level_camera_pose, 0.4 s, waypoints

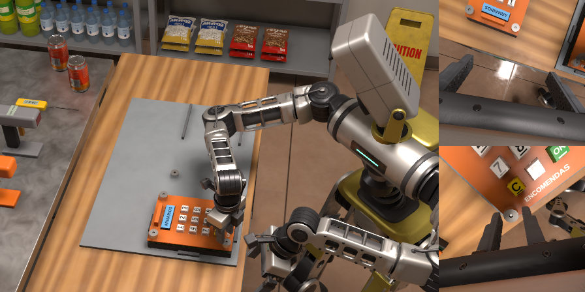R 60 1384 1066, 0 100 0, 59 0 81, 31. L 117 1238 838, -43 90 1, 3 0 100, 110. Base. Camera 1472, 2 70 71, 100 -3 0
R515846516500600500559500581031 L529809459457590501503500600110 B500500500

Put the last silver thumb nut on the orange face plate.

R504843537500600500519500598039
